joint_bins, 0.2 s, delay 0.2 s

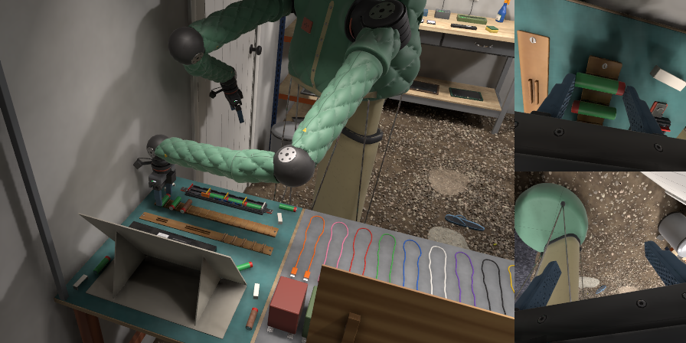R joints 83 -17 146 139 -50 -50 -121, 226 -395 86, -29 0 -96, -18 -98 5, 110. L joints 57 21 -87 85 59 -78 16, 738 -34 33, 0 0 -100, -77 -64 0, 64. Torso joints 917. Base. Camera 1153 1152 1004, -47 -68 -57, -84 53 6

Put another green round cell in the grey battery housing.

128 128 128 128 128 128 128 255 130 130 130 133 129 123 132 125 128 128 128 128
